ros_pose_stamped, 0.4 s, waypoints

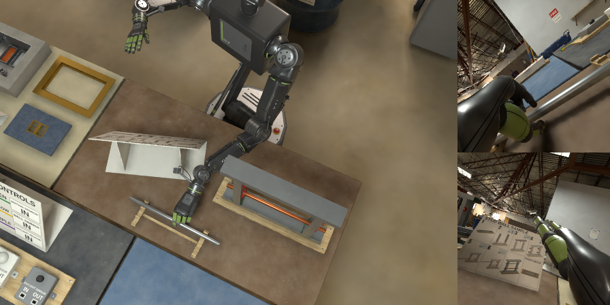R 330 -305 200, 45 68 -58, 59 26 76, 30, tips 56 104 74, 27 144 97, 4 154 102, -17 145 97, -39 121 88. L 757 257 30, 57 15 -81, -79 -20 -59, 15, tips 15 -26 124, 15 -68 125, 6 -45 71, -9 -40 64, -21 -39 58. Base. Camera 897 656 1710, -28 -24 -93, -65 76 0
right_pose: {position: {x: 0.3303, y: -0.3054, z: 0.2001}, orientation: {x: 0.402, y: 0.793, z: 0.454, w: 0.055}}
right_gripper: {position: 0.0296}
right_thumb: {thumb_x: 0.0557, thumb_y: 0.1040, thumb_z: 0.0742}
right_index: {index_x: 0.0266, index_y: 0.1437, index_z: 0.0968}
right_middle: {middle_x: 0.0041, middle_y: 0.1536, middle_z: 0.1018}
right_ring: {ring_x: -0.0174, ring_y: 0.1451, ring_z: 0.0973}
right_little: {little_x: -0.0392, little_y: 0.1208, little_z: 0.0880}
left_pose: {position: {x: 0.7568, y: 0.2574, z: 0.0303}, orientation: {x: -0.751, y: 0.584, z: -0.185, w: 0.247}}
left_gripper: {position: 0.0150}
left_thumb: {thumb_x: 0.0150, thumb_y: -0.0263, thumb_z: 0.1244}
left_index: {index_x: 0.0152, index_y: -0.0676, index_z: 0.1249}
left_middle: {middle_x: 0.0063, middle_y: -0.0449, middle_z: 0.0713}
left_ring: {ring_x: -0.0094, ring_y: -0.0396, ring_z: 0.0640}
left_little: {little_x: -0.0213, little_y: -0.0386, little_z: 0.0578}
base: {forward: 0.0000, left: 0.0000, turn_left: 0.000}

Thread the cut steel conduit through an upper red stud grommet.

right_pose: {position: {x: 0.3304, y: -0.3055, z: 0.1999}, orientation: {x: 0.402, y: 0.793, z: 0.454, w: 0.055}}
right_gripper: {position: 0.0295}
right_thumb: {thumb_x: 0.0557, thumb_y: 0.1043, thumb_z: 0.0743}
right_ring: {ring_x: -0.0173, ring_y: 0.1452, ring_z: 0.0972}
right_little: {little_x: -0.0403, little_y: 0.1225, little_z: 0.0854}
left_pose: {position: {x: 0.7565, y: 0.2579, z: 0.0304}, orientation: {x: -0.751, y: 0.584, z: -0.185, w: 0.246}}
left_gripper: {position: 0.0074}
left_thumb: {thumb_x: 0.0150, thumb_y: -0.0314, thumb_z: 0.1244}
left_index: {index_x: 0.0152, index_y: -0.0646, index_z: 0.1249}
left_middle: {middle_x: 0.0064, middle_y: -0.0438, middle_z: 0.0746}
left_ring: {ring_x: -0.0104, ring_y: -0.0406, ring_z: 0.0662}
left_little: {little_x: -0.0211, little_y: -0.0386, little_z: 0.0601}
base: {forward: 0.0000, left: -0.0001, turn_left: 0.000}
